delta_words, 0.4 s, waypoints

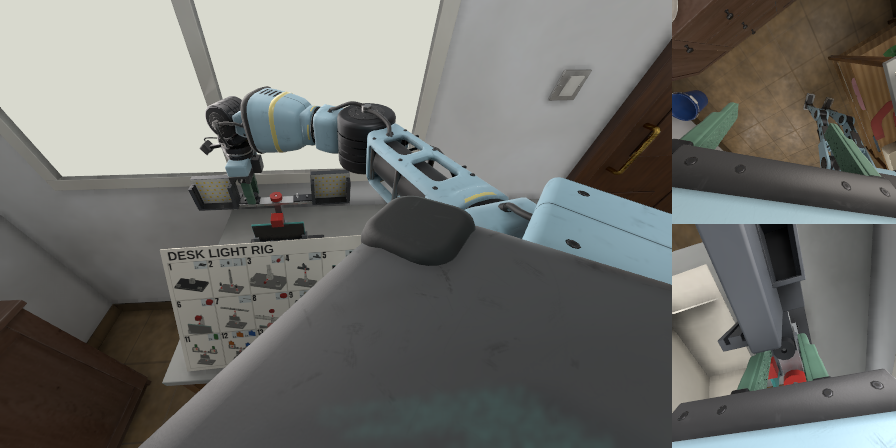R -229 394 538, 1 100 1, -5 -1 100, 35. L -560 226 -228, 0 100 0, 66 0 75, 110. Base. Head -49 43. Camera 1441, 0 68 73, 100 0 0

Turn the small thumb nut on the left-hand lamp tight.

R near 1 ccw 48 tipright 1 L right 0 B500500500 E500500
